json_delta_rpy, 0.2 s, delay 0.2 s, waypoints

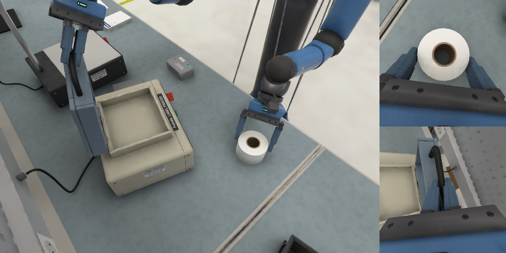R 819 -222 1204, 70 17 -70, 69 -45 57, 11. L 578 148 897, 56 8 -82, 15 -99 0, 94. Camera 1010 222 1509, -48 -35 -80, -57 82 -2

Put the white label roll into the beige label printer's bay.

{"right": {"position": {"x": 1.5, "y": 0.8, "z": -2.1}, "rotation": {"roll": -0.2, "pitch": -0.1, "yaw": 0.4}, "grip": 0.00}, "left": {"position": {"x": 9.6, "y": 1.3, "z": -6.7}, "rotation": {"roll": -0.1, "pitch": -0.1, "yaw": 0.0}}}
